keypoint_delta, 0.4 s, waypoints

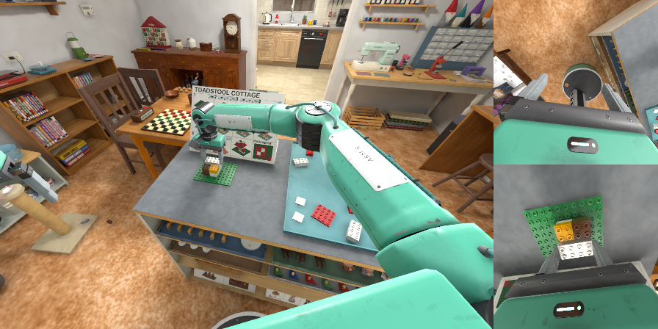R -142 506 567, 0 100 -1, -98 0 22, 63. L -447 296 187, 0 100 -1, 81 0 58, 110. Base. Camera 561, 0 68 73, 100 0 0

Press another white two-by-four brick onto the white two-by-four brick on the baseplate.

R498506496490500502510500498 L500500500 B500500500
